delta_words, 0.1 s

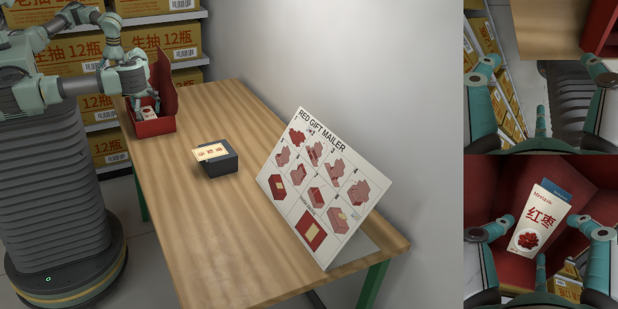R -374 773 1397, 0 100 0, -92 0 -39, 94, tips 0 -55 147, 47 27 146, -47 27 146. L -536 692 1591, -11 99 -5, 79 6 -61, 137, tips 0 76 147, 66 -38 147, -66 -38 147. Base. Camera 828, 0 58 82, 100 0 0

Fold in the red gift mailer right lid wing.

R up 41 near 1 open 1t500500500i500500500m500500500 L right 0 close 1t500500500i499501500m501500500 B500500500
